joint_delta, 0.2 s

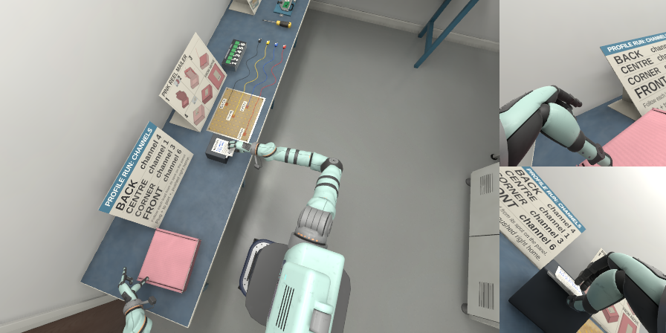R joints -16 64 6 100 -3 -2 68, 461 -514 90, 66 1 -75, 75 1 66, 18, tips 13 22 105, 17 53 105, 3 53 105. L joints 72 61 -83 89 11 -7 117, 624 152 136, 24 -61 -75, -92 9 -37, 59, tips 13 11 103, 13 -85 105, 5 -37 63. Torso joints 282. Base. Camera 209 -79 1175, 12 -32 -94, -94 -33 0

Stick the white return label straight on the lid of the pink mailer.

R500509501504506494505491t500505500i500495500m500495500 L500500500499500500500501i500497499m500500501 B500500500
